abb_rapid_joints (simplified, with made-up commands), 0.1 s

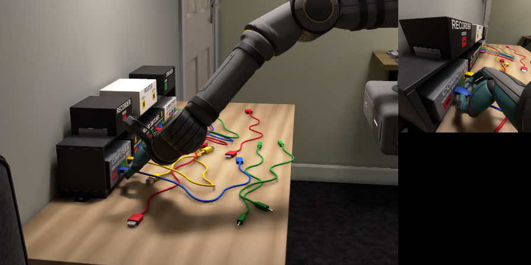R joints -19 84 19 52 88 -66 4, 649 134 788, 70 -1 -71, 1 -100 3, 5, tips 13 26 90, 15 50 91, 5 38 53. Torso joints 580. Base. Camera 323 1120 1165, 17 -95 -28, -98 -17 -1
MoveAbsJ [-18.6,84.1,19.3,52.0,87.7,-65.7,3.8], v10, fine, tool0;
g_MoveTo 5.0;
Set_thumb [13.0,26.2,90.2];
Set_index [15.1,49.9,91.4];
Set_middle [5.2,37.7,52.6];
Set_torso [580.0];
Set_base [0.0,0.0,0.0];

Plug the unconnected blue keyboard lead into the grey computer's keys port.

MoveAbsJ [-18.7,84.9,19.4,50.0,87.8,-65.6,2.5], v80, fine, tool0;
g_MoveTo 0.0;
Set_thumb [17.7,46.0,79.3];
Set_index [18.8,32.6,79.4];
Set_middle [5.2,37.8,52.5];
